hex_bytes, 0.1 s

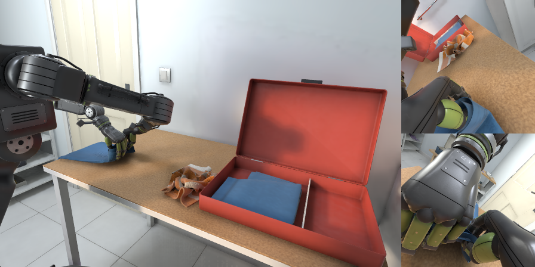R -340 455 1071, -20 98 7, -84 -21 50, 0, tips 17 46 121, 22 61 126, 3 59 125, -12 54 122, -27 56 109. L -367 457 971, 4 100 -1, -93 4 37, 0, tips 14 -47 121, 21 -59 126, 4 -57 125, -13 -52 122, -27 -53 109. Base. Camera 501, 1 33 95, 100 -4 0

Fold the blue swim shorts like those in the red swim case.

7F47627DC7FA7FC80FFFF80080080080080080080080080080080080080080080080B7647FF8187FC7FFFFF800800800800800800800800800800800800800800800800800800
